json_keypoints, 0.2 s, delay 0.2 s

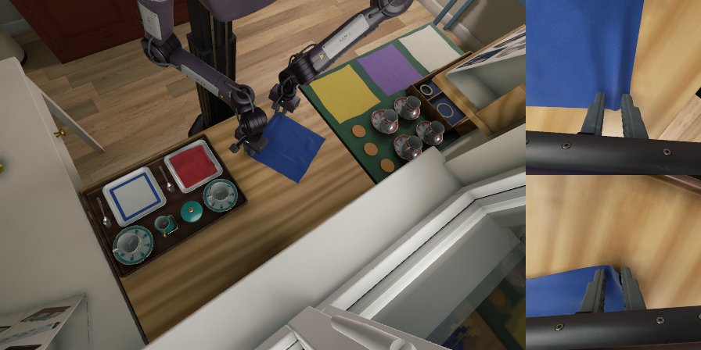R 329 -142 22, 0 0 -100, -96 -29 0, 18. L 266 65 23, 0 0 -100, -96 -29 0, 19. Base. Camera 630 -444 886, -21 30 -93, 62 78 12
{"right": {"points": [328.6, -142.2, 142.1, 347.2, -136.7, 22.1, 310.6, -147.7, 22.0]}, "left": {"points": [266.0, 64.9, 142.6, 247.2, 59.3, 22.6, 284.5, 70.5, 22.5]}, "base": [0.0, 0.0, 0.000]}

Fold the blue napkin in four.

{"right": {"points": [326.4, -143.1, 143.1, 345.5, -137.3, 23.2, 307.4, -148.7, 23.1]}, "left": {"points": [263.1, 64.7, 143.2, 243.8, 59.0, 23.2, 282.1, 70.4, 23.2]}, "base": [0.0, -0.1, 0.000]}
